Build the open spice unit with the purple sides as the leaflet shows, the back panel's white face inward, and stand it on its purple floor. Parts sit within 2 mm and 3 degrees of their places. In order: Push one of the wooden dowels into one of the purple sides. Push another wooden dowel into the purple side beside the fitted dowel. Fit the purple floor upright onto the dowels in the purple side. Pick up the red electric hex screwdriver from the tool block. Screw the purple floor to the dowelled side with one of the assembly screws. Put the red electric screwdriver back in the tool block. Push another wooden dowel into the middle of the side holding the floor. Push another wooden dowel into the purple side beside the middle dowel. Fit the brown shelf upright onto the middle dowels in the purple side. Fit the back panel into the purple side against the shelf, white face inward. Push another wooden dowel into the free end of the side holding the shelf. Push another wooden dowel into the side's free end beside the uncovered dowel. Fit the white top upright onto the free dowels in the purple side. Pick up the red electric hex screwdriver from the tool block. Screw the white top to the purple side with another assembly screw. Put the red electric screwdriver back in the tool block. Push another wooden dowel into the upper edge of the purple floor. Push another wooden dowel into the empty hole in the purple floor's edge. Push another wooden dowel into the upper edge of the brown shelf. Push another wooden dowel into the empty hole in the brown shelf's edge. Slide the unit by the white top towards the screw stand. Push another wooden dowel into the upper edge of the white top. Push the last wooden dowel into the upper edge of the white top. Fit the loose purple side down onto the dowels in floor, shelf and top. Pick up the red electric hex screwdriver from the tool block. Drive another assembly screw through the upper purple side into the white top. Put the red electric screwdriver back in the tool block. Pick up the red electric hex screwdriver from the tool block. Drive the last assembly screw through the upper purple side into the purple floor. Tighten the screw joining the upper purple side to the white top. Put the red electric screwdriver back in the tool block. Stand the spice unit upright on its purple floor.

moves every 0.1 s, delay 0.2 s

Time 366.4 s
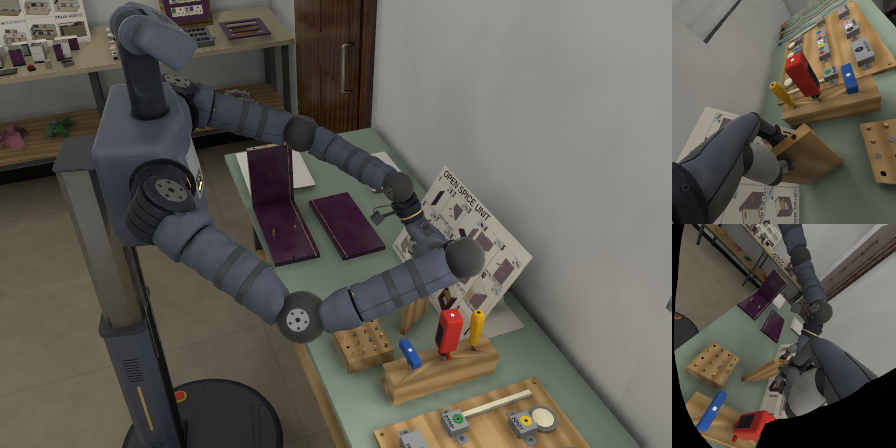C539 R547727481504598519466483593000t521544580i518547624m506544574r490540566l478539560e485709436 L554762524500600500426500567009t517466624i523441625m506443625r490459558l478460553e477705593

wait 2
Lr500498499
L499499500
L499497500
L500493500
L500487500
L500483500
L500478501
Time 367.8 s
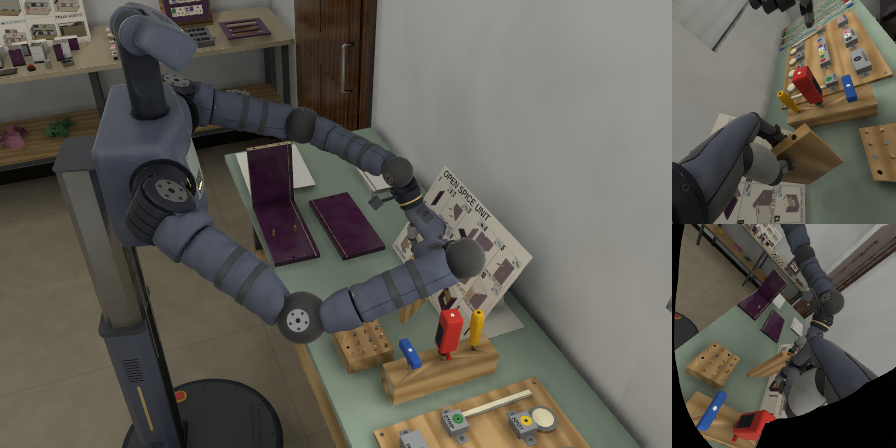C539 R548728481504598519466483593000t521544580i518547624m506544574r490540566l478539560e485709436 L552751526500600500427500568009t516466624i523442625m506443625r490457556l478458551e478701600

L466489545500503501500t504454471
L466490543500503501500e474495548
L466490542500503501500e471493546
L466490543500504501500e468493543
L466490544500504501500e465493541
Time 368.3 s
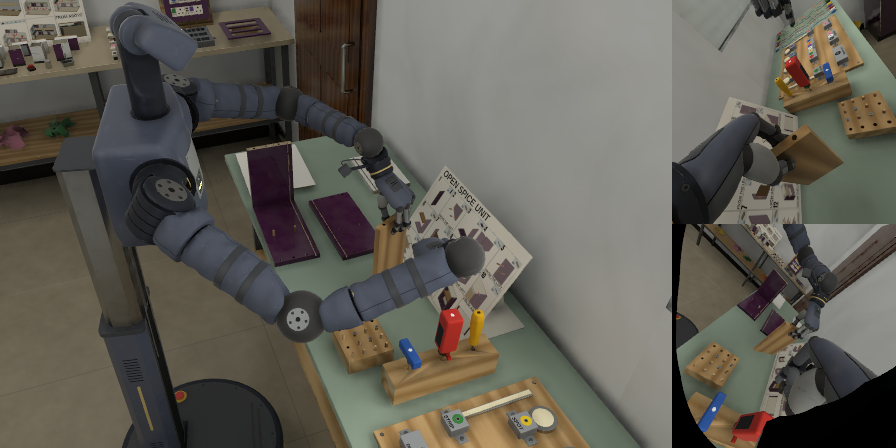C539 R547727481504598519466483593000t521544580i518547624m506544574r490540566l478539560e485709436 L536746548501600500430501572009t516466624i523442625m506442625r490457556l478458551e466701628

L465491545500504501500e463492538
L464492543500504501500e460492535
L462494540501505500500e458490532
L460497537501506500500
L457500535500507501500
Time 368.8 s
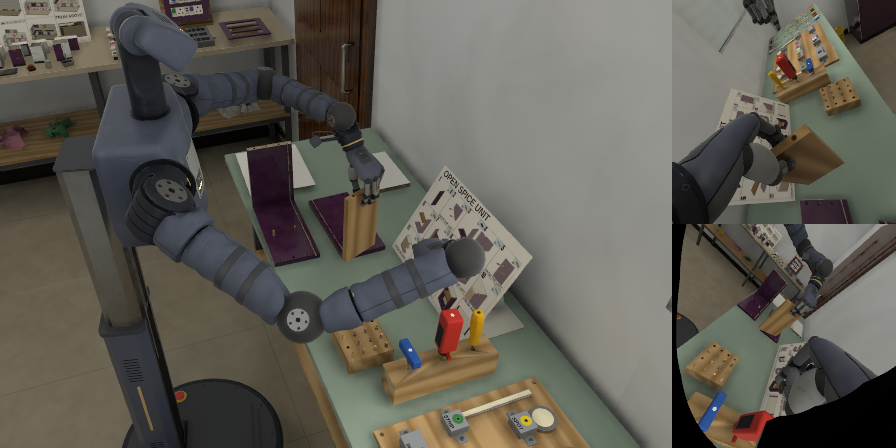C539 R547727481504598519466483593000t521544580i518547624m506544574r490540566l478539560e485709436 L516741573501600500436501577009t516466624i523442625m506442625r490457556l478458551e446697650

L456501534500508501500
L455502533500508501500
L454503532500509501500
L454504531500509501500
L455504530500509500500
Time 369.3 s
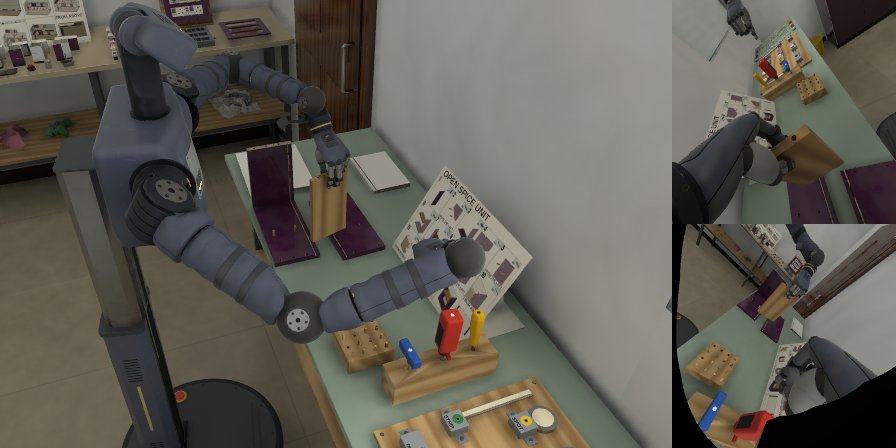C539 R547727481504598519466483593000t521544580i518547624m506544574r490540566l478539560e485709436 L493741591501600500446500584009t516466624i523442625m506442625r490457556l478458551e420691663

L455504530500509500500
L457506529500508501500
L462510526500507501500
L476517517
L491522507500502501500
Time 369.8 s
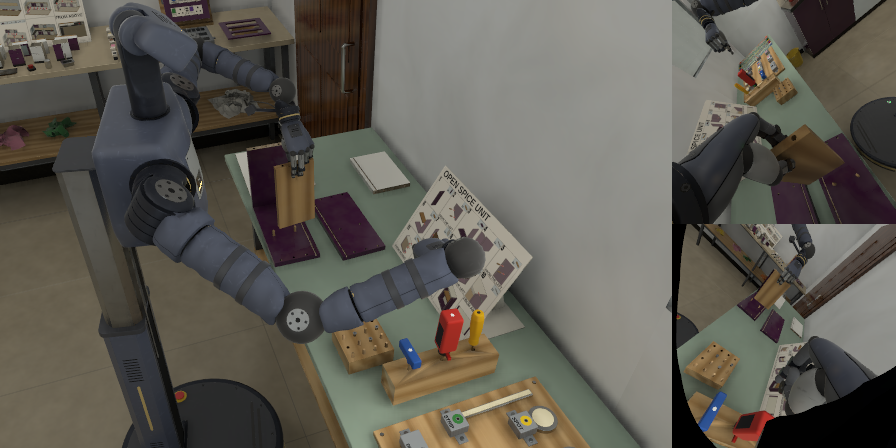C539 R547727481504598519466483593000t521544580i518547624m506544574r490540566l478539560e485709436 L469744607501600500461500592009t516466624i523442625m506442625r490457556l478458551e393679666

L499516501
hold
hold
hold
hold
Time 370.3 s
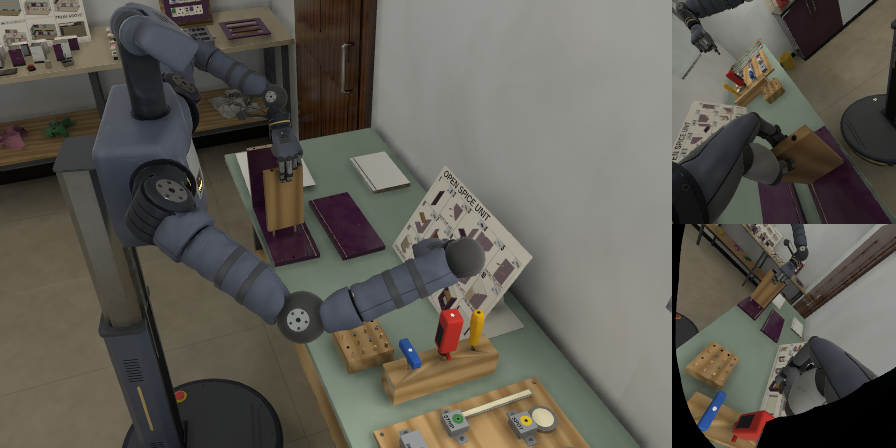C539 R547727481504598519466483593000t521544580i518547624m506544574r490540566l478539560e485709436 L462751612500600500464500593009t515466624i523442625m506442625r490457556l478458551e389676665

L500499500
hold
hold
hold
hold
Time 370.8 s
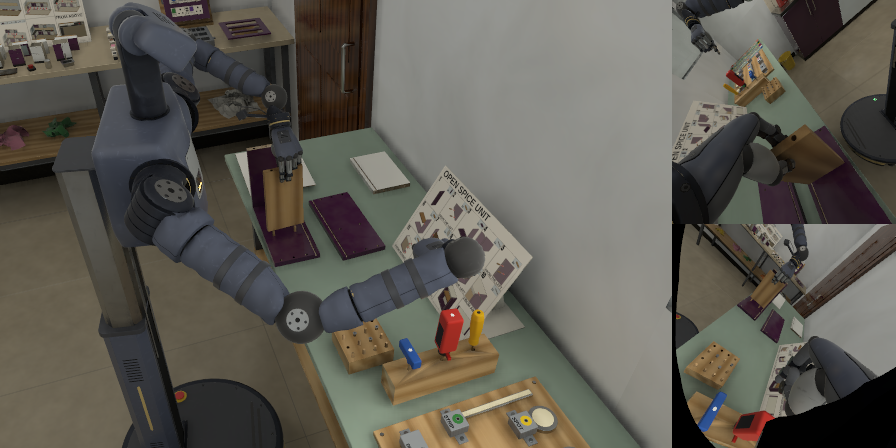C539 R547727481504598519466483593000t521544580i518547624m506544574r490540566l478539560e485709436 L462751612500600500464500593009t515466624i523442625m506442625r490457556l478458551e389676665

Lt504454472
hold
L499498500500501499500
L497495499499503499500
L496493499499504499500
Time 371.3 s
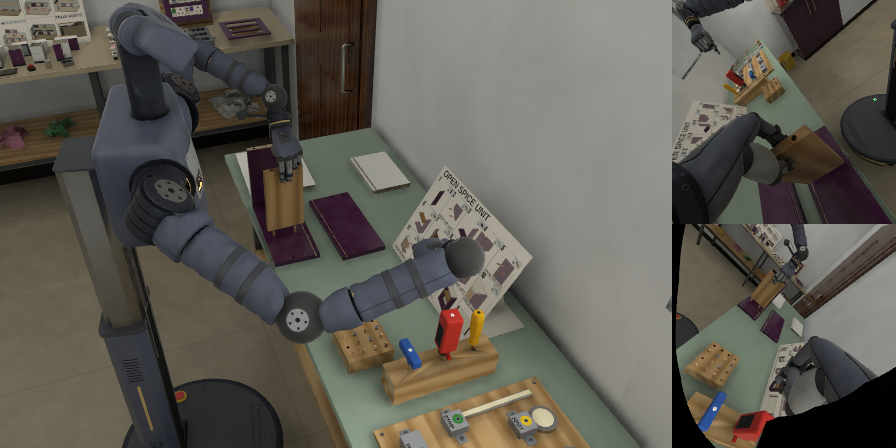C539 R547727481504598519466483593000t521544580i518547624m506544574r490540566l478539560e485709436 L462751612500600500464500593009t515466624i523442625m506442625r490457556l478458551e389677665

L496493499499505500500
L496496499499504500500
L498500499
L499503500
L500504500
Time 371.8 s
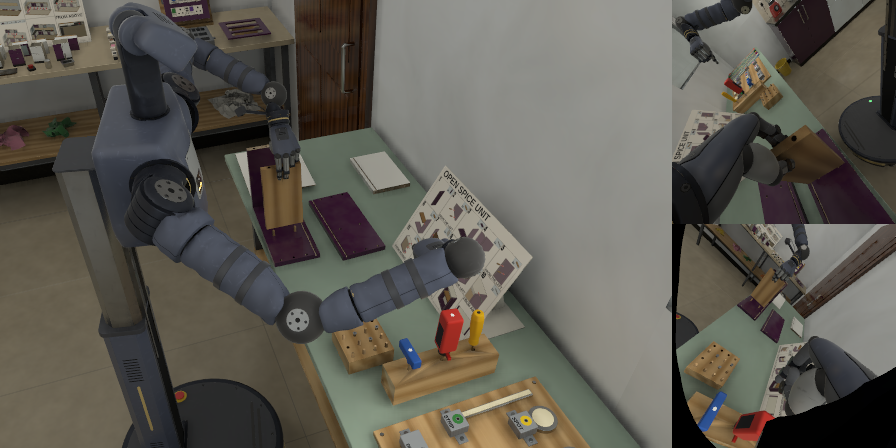C539 R547727481504598519466483593000t521544580i518547624m506544574r490540566l478539560e485709436 L461749611501600498471502596009t515466624i523442625m506442625r490457556l478458551e388676665

L500503500
hold
hold
hold
L500502499
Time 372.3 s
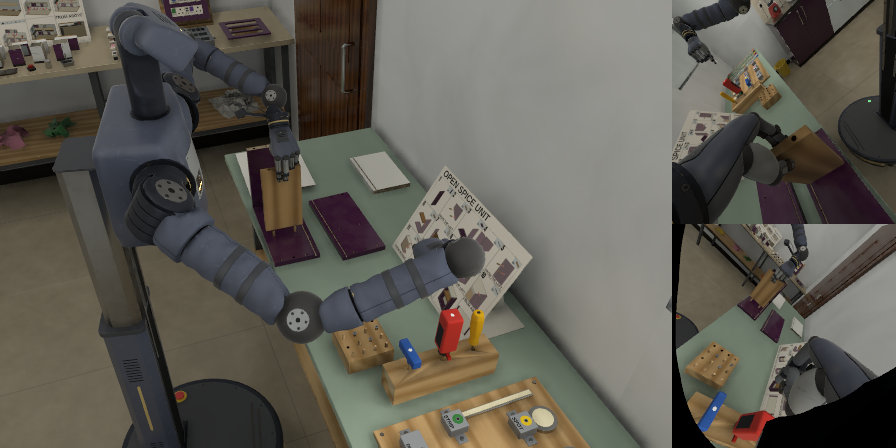C539 R547727481504598519466483593000t521544580i518547624m506544574r490540566l478539560e485709436 L461751611501600498471502596009t515466624i523442625m506442625r490457556l478458551e388676665

L500505498
R500500500 L500505498
L500504500
L500504500
L500504500
L499505499
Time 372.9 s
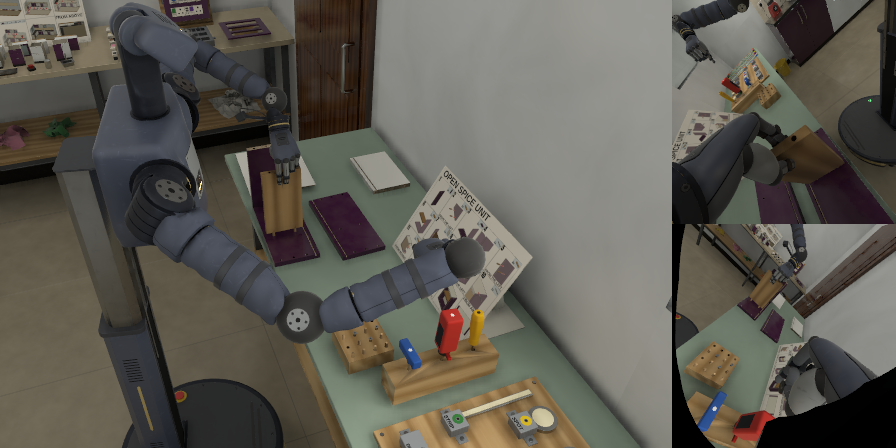C539 R547727481504598519466483593000t521544580i518547624m506544574r490540566l478539560e485709436 L461753611501600498471502596009t515466624i523442625m506442625r490457556l478458551e389677665

L499507499
hold
hold
hold
L498507499
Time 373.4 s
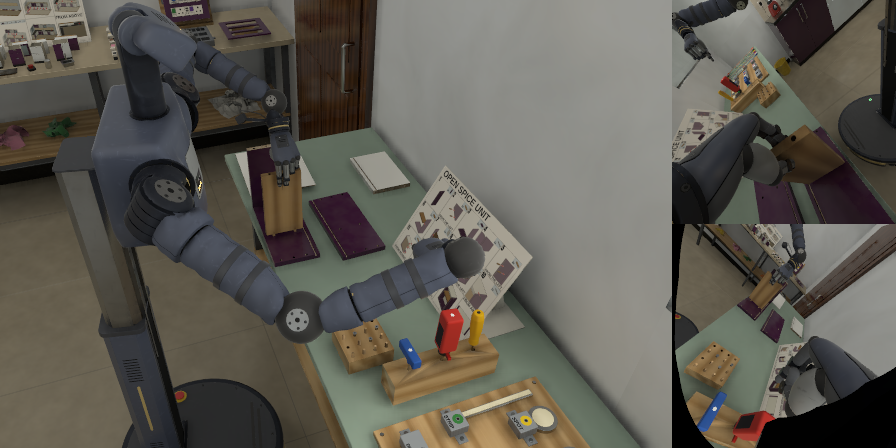C539 R547727481504598519466483593000t521544580i518547624m506544574r490540566l478539560e485709436 L461755611501600498471502596009t515466624i523442625m506443625r490457556l478458551e390677666

L496511500500501502500
L495514500
L494516500
L493517500500500503500t508453470i496526487
L491518501
L492517501
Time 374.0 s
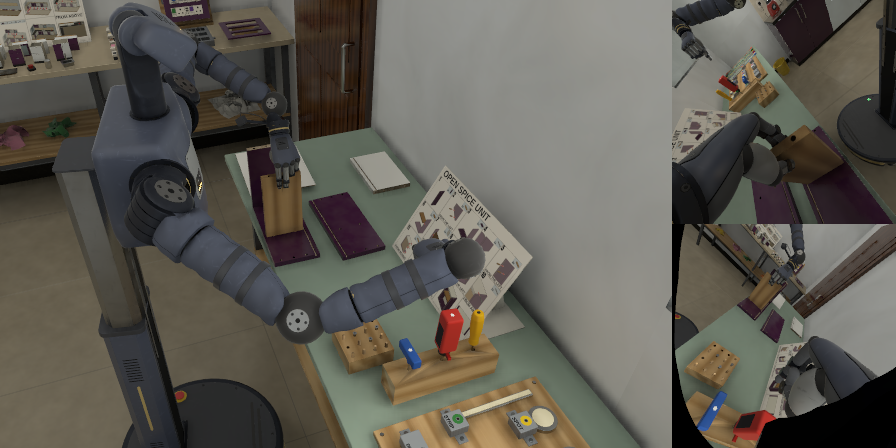C539 R547727481504598519466483593000t521544580i518547624m506544574r490540566l478539560e485709436 L460757611501600498471502596009t515466624i522442625m506443624r490457556l478458551e390678666

L492515501
hold
hold
L496506501500500501500
L499501500500500500500t505462481i497519491m499517491
L501500500t501486496i499507498m500506498
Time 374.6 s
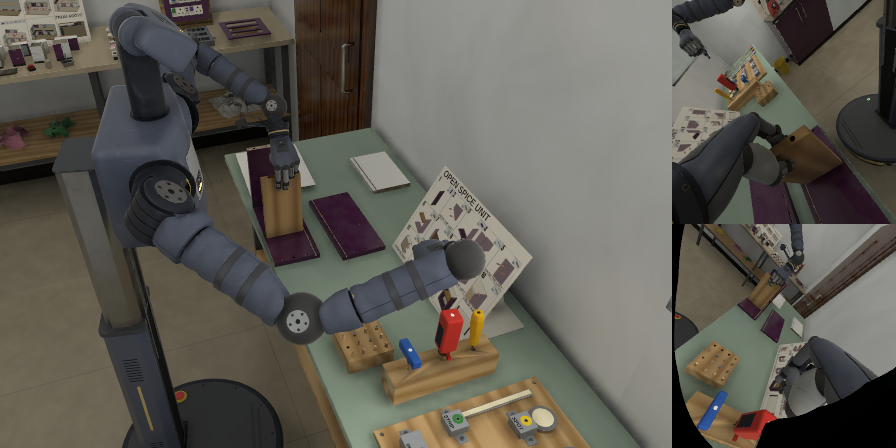C539 R547728481504598519466483593000t521544580i518547624m506544574r490540566l478539560e485709436 L460759611500600499471501596009t514467624i523443625m506444624r490457556l478458551e391678666

Lt499500500i498499500m500500499
Lt499501499i495497500m500498499
Lt499502499i498497499m500497499
Lt500503499i499496500m500497500
Lt500510500i499488500m500487501r500502504l501502502
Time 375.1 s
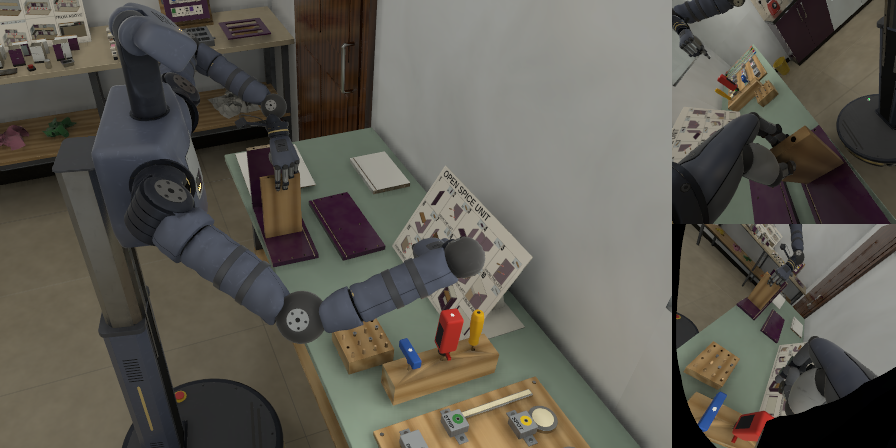C539 R547727481504598519466483593000t521544580i518547624m506544574r490540566l478539560e485709436 L460758611500600498470502596014t515470624i524441625m506441624r490457556l478458551e390678666

Lt500508501i500490501m500489502l500501503
Lt500505501m500492501r500502507l501502506
hold
L500498500i500499500l500500503
L500488500r499500504l500500502
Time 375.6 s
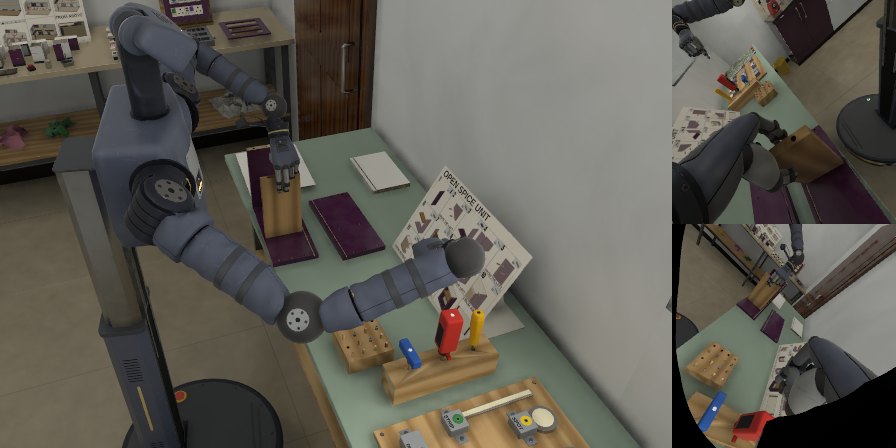C539 R547727481504598519466483593000t521544580i518547624m506544574r490540566l478539560e485709436 L460758611500600498471502596034t514479624i524430625m506429625r490459560l478460555e391678666

L500475500r499500504l500500502
L500469500r500500502
L500470500
L499481500
hold
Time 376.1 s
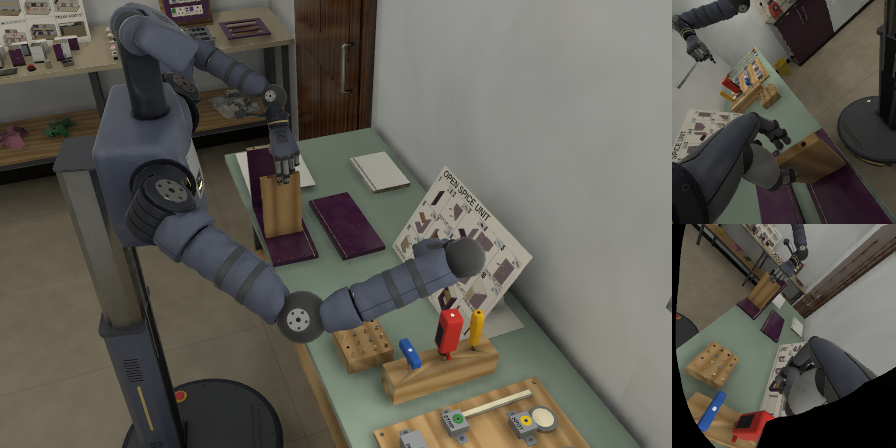C539 R547727481504598519466483593000t521544580i518547624m506544574r490540566l478539560e485709436 L460749611500600499471501596035t514478624i524429626m506429625r490459566l478461559e388675665

hold
hold
hold
hold
L500501499
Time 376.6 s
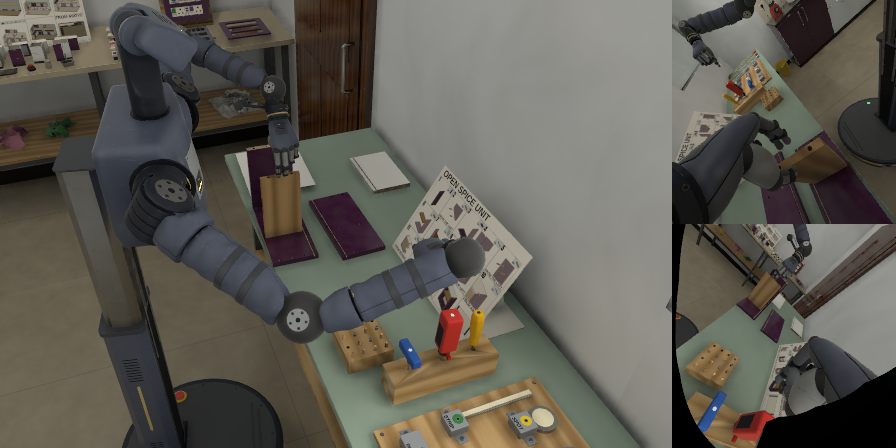C539 R547727481504598519466483593000t521544580i518547624m506544574r490540566l478539560e485709436 L460745611500600498471502596035t514478625i524429626m506429625r490459566l478461559e386674665

hold
hold
hold
L500488500
L499476500
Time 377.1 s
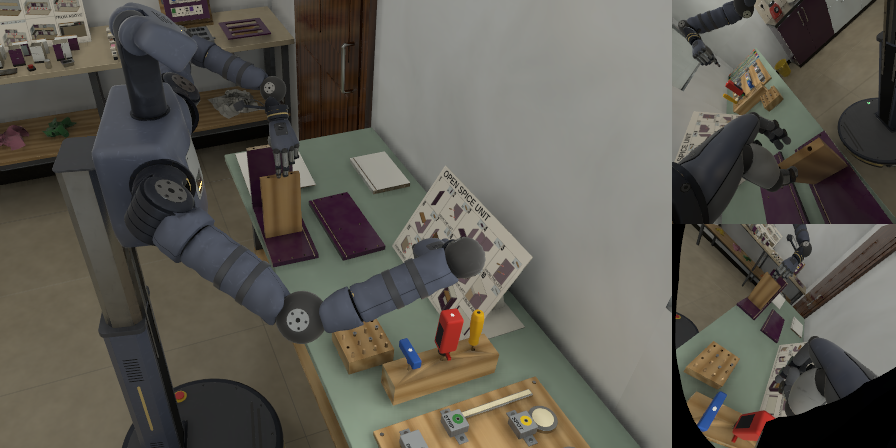C539 R547727481504598519466483593000t521544580i518547624m506544574r490540566l478539560e485709436 L460745611500600498471502596035t514478624i524429626m506429625r490459566l478461559e387674665

L499470500
L500472499
L500483500
L500495500
hold
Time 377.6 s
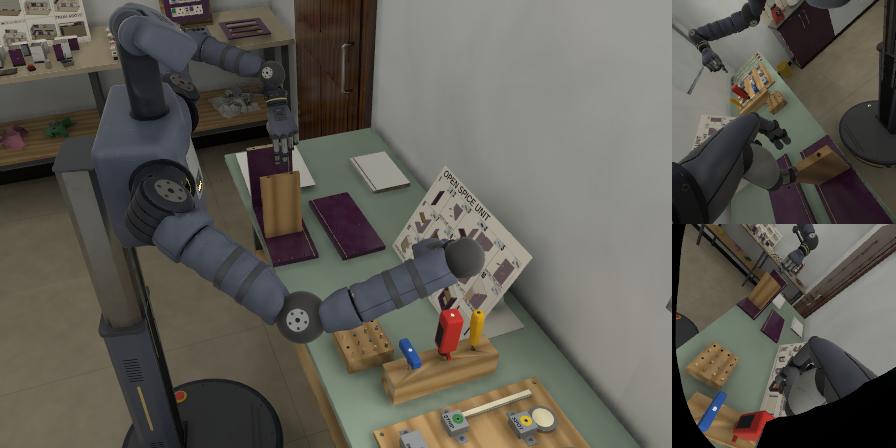C539 R547727481504598519466483593000t521544580i518547624m506544574r490540566l478539560e485709436 L460733611501600499471501596035t514478624i524429626m506429625r490459566l478461559e384672664

hold
hold
B500500496
B500500488
B500500478
R500500498 L501500499 B500500469
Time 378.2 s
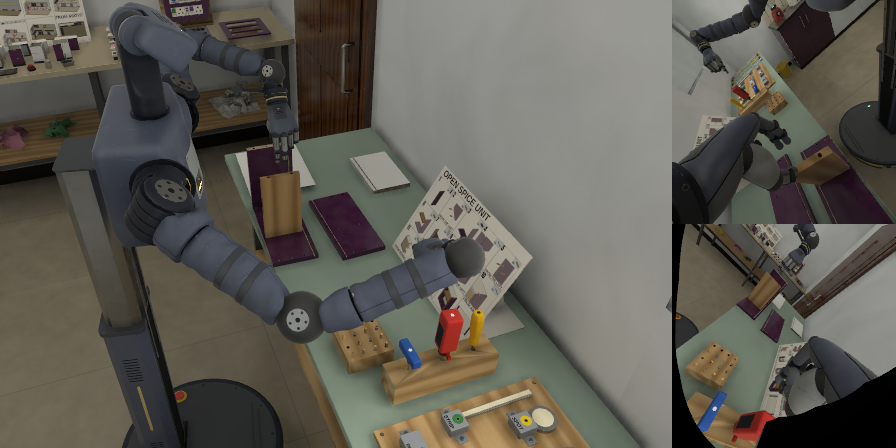C539 R547727481504598519466483593000t521544580i518547624m506544574r490540566l478539560e485709436 L460732611500600498471502596035t514478625i524429626m506429625r490459566l478461559e384672664

B500500461
B500500453
B500500446
R499500499 B500500440
B500500434
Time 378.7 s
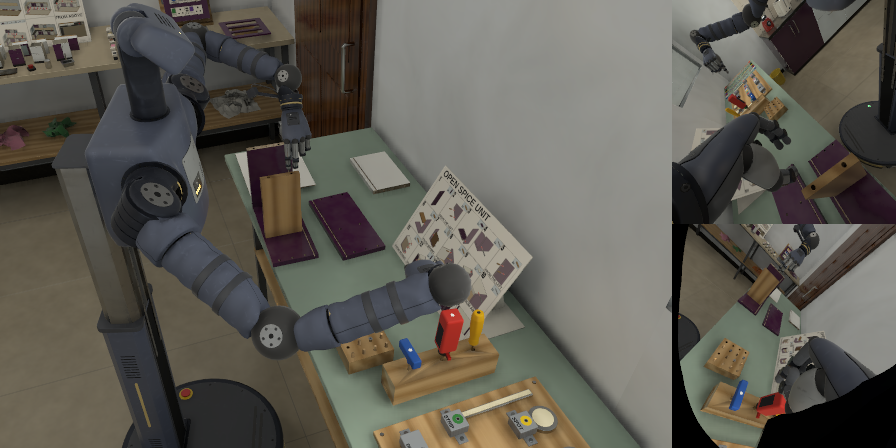C539 R541727462507598518478483596000t521544580i518547624m506544574r490540566l478539560e473709425 L470732602500600498483502598035t514478624i524429626m506429625r490459566l478461559e402672664

L500500499 B500500429
R500500499500501500500 B500500425
B500500422
R499500499 B500500419
B500500417
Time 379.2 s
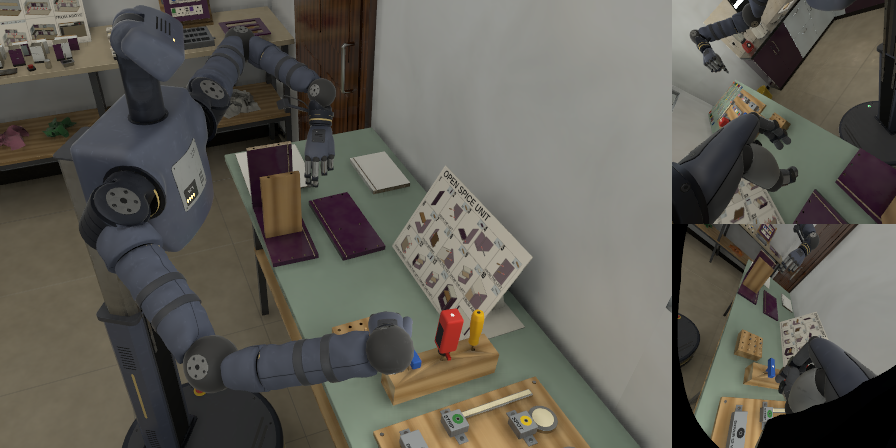C539 R520727427511598516503483599000t521544580i518547624m506544574r490540566l478539560e445709408 L487733580500600498508502600035t514478625i524429626m506429625r490459566l478461559e436672658

B500500417
B500500418
B500500419
L500499500 B500500421
B500500425
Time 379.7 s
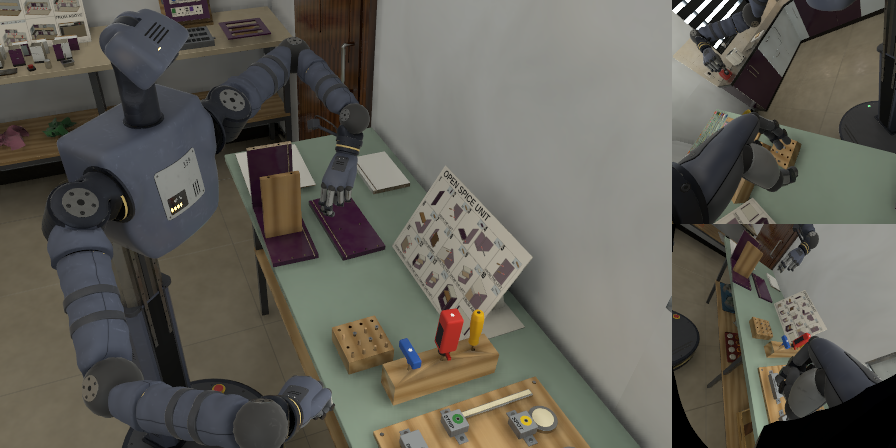C539 R484727392516598512533483593000t521544580i518547624m506544574r490540566l478539560e407709397 L499733548499600499538502593035t514478625i524429626m506429625r490459566l478461559e474672638

B500500429
B500500435
B500500441
R501500501 L500500501 B500500447
B500500454
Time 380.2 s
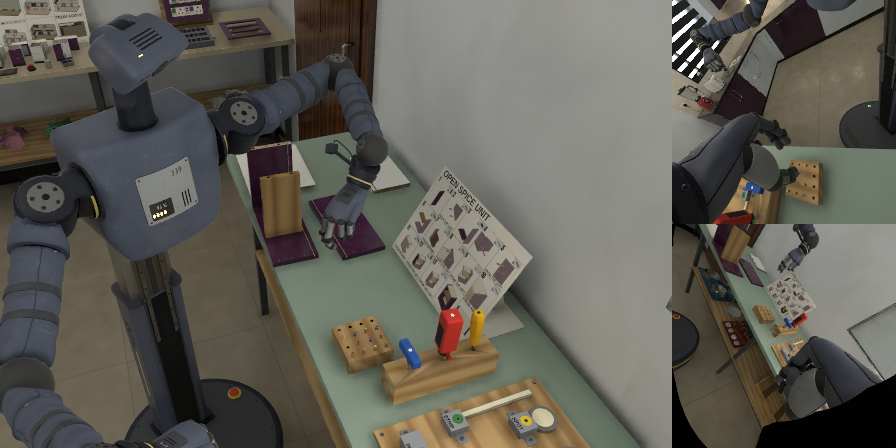C539 R444727372518598507558483580000t521544580i518547624m506544574r490540566l478539560e371709398 L501732518499600499562501579035t514478625i524429626m506429625r490459566l478461559e502672611

B500500462
R501499501 L500500501 B500500471
B500500480
R501499501500499500500 B500500489
R502500501 L501500502 B499500496
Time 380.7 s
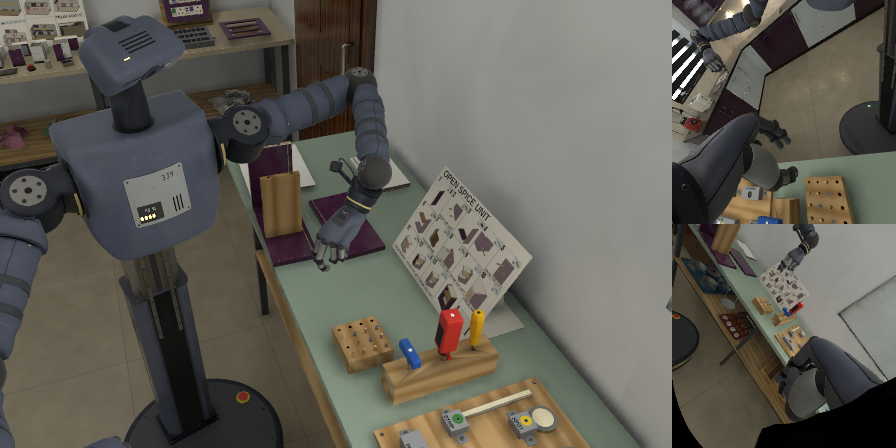C539 R419727366519598504570483570000t521544580i518547624m506544574r490540566l478539560e351709403 L499732500499600499574501568035t514478624i524429626m506429625r490459566l478461559e514672592

B493500500
B484500500
R498498502 B473500500
B464500500
B456500501
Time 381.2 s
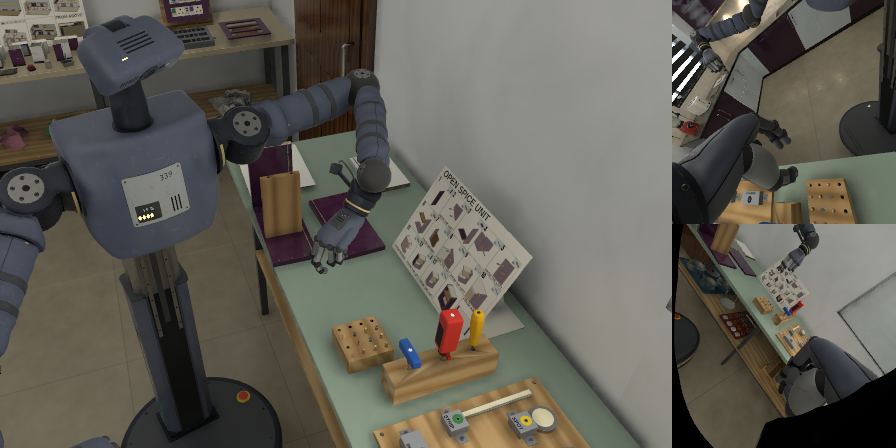C539 R415728367519598504571483569000t521544580i518547624m506544574r490540566l478539560e348709406 L497733500498600500575501566035t514478625i524429626m506429625r490459566l478461559e514672593

B449500500
L499500501 B442500500
B437500500
B434500500
B432500500
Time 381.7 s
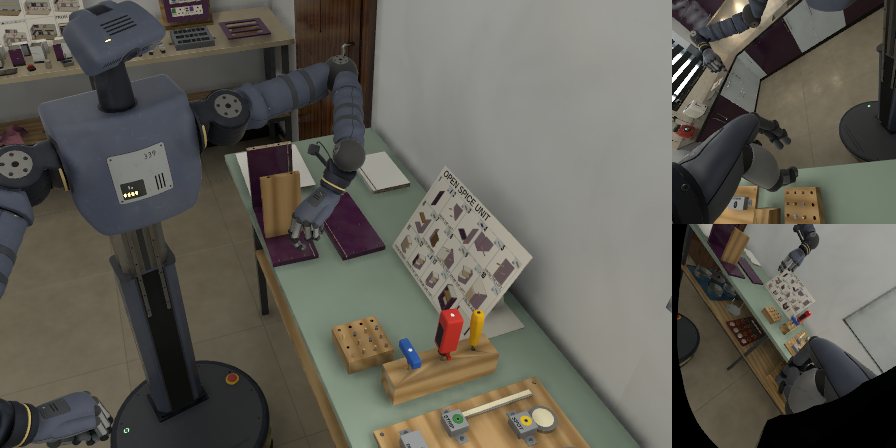C539 R401727389519598504571483569000t521544580i518547624m506544574r490540566l478539560e334709427 L483732522499600499575502566035t514478625i524429626m506429625r490459566l478461559e500672613

B430500500
B431500500
B434500500
B437500500
B442500500
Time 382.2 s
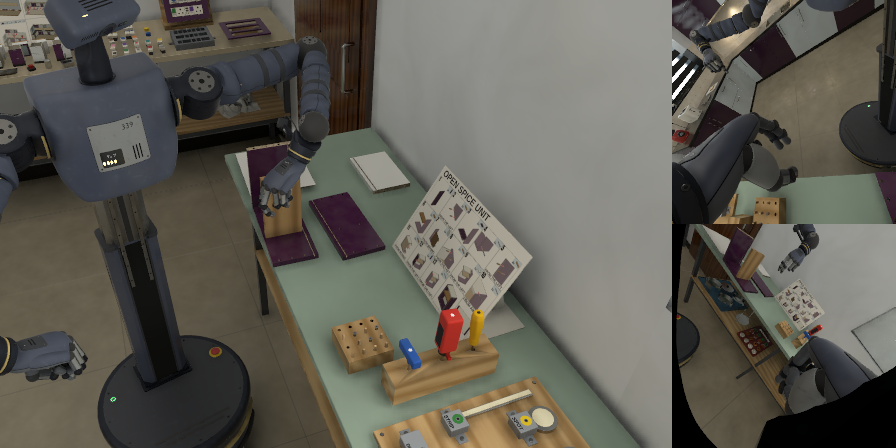C539 R382727417519598504571483569000t521544580i518547624m506544574r490540566l478539560e314709458 L464732550499600499575502566035t514478624i524429626m506429625r490459566l478461559e480672644

B448500500
B455500500
B463500500
B473500499
B482500500
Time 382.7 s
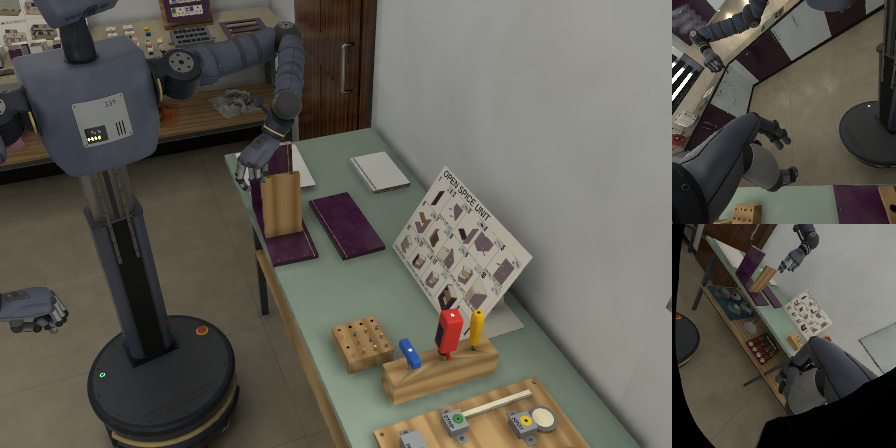C539 R363727445519598504571483569000t521544580i518547624m506544574r490540566l478539560e297709483 L446732578499600499575502566035t514478625i524429626m506429625r490459566l478461559e463672669

B492500500
B498500503
B501500510
B500500521
R501499501 B500500530
